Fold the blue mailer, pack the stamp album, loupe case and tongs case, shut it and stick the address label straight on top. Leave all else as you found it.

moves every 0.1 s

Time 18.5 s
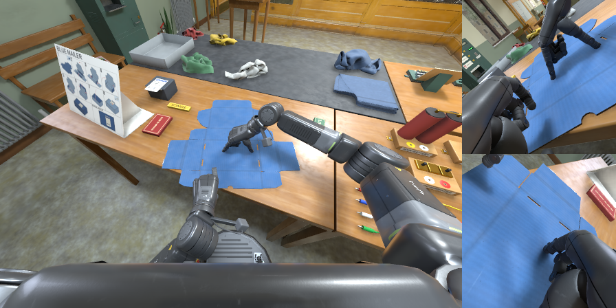C555 R504636346500600501400500503075t513485622i515607623m506544574r490540566l479539560e587587299 L482632305500590544500544410036t516488611i515418613m506456575r490460567l479461560e423631219 E500553

Rt510507503i503496502
hold
Rt508508503i502495502
Rt508508503
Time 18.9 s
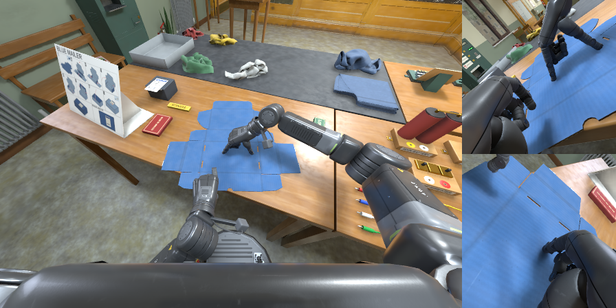C555 R504636345500600501400500503075t515486622i516607623m506544574r490540566l479539560e588587299 L482632305500590544500544410036t516488611i515418613m506456575r490460567l479461560e423631219 E500553

hold
R501510496t507509503 L496505504500501500500
R501512496i501494502 L490513508500502500500
R501513496 L489519509500502500500
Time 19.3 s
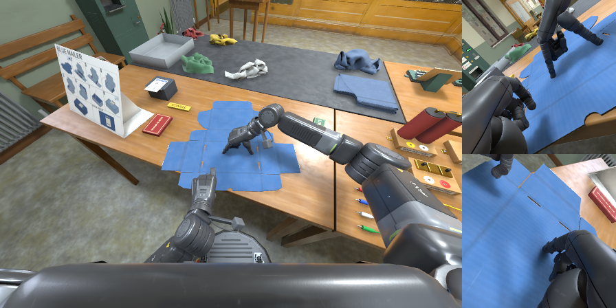C555 R503636345500600501400500503075t515486622i516607623m506544574r490540566l479539560e588587299 L479635307501590544499544410036t516488611i515418613m506456575r490460567l479461560e419630220 E500553

Rt507510503 L494520507
L498514507
Rt507511503i501493502 L500507510
Rt507512504 L501501515
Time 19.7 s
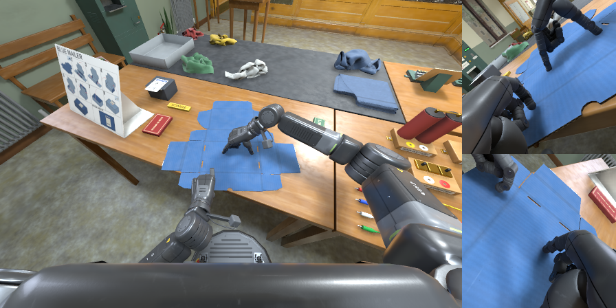C555 R504637345500600501400500503075t515485622i516607623m506544574r490540566l479539560e588587299 L478640310501590544498544410036t516488611i515418613m506456575r490460567l479461560e416630221 E500553

L501498519e502503519
Rt508513504i501492503 L500494516e501503517
L499491508
Rt507514504i501491503 L500486501502500500500
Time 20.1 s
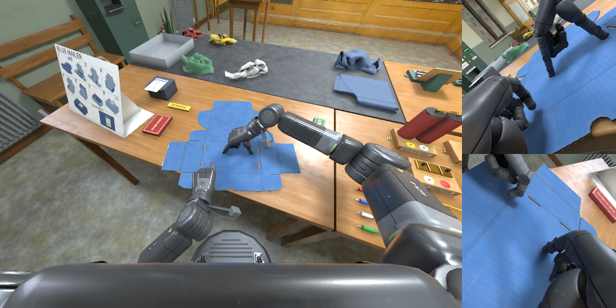C555 R504636345500600501400500503075t515486622i515607623m506544574r490540566l479539560e588587299 L479638314501590544498544410036t516488611i515418613m506456575r490460567l479461560e417631226 E500553

L500483501503500500500
Rt507514504 L500481503503500500500
L500478505503500500500t499499500
Rt507515504i501491503 L500476509503500500500
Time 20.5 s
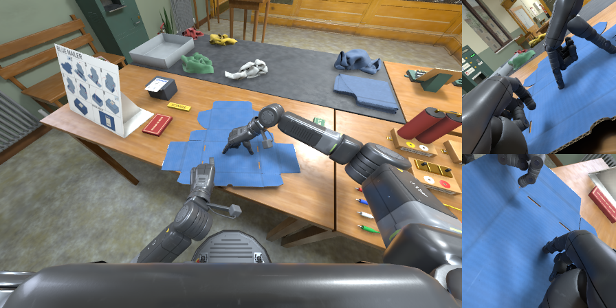C555 R504636345500600501400500503074t515486622i515607623m506544574r490540566l479539560e588587299 L479630316501587549498549413038t515490613i515418613m506456575r490460567l479461560e419631227 E500553

L501476512
Rt507516504i501490503 L501478516501500500500t499497499
L500482519
Rt507516504 L500485522t500496498e506501527
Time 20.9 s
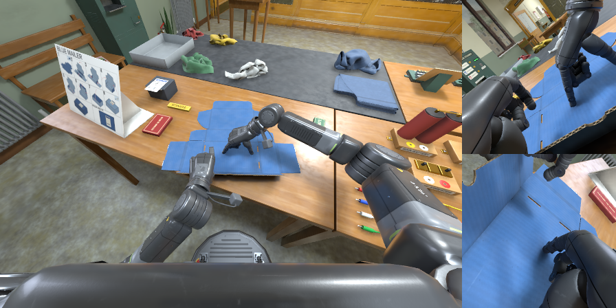C555 R504636345500600501400500503074t515486622i515607623m506544574r490540566l479539560e588587299 L479622322501586550498550414038t515490613i515418613m506456575r490460567l479461560e422632234 E500553

L500488524
Rt507517504i501489503 L500492525
L500497524
L500500522502500500500t499497499
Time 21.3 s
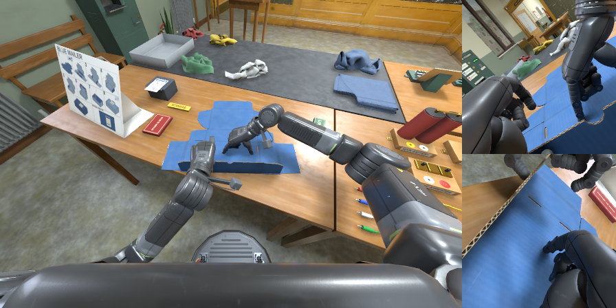C555 R504636345500600501400500503074t515486623i515607623m506544574r490540566l479539560e588587299 L479620331501586550498550414037t515489612i515418613m506456575r490460567l479461560e425632244 E500553

Ri501487503 L500502520505500500500
Rt507518505i501486504 L500506517507500500500
Ri502485504 L500508514509500500500t500497499
Ri502485504 L500510512510500500500
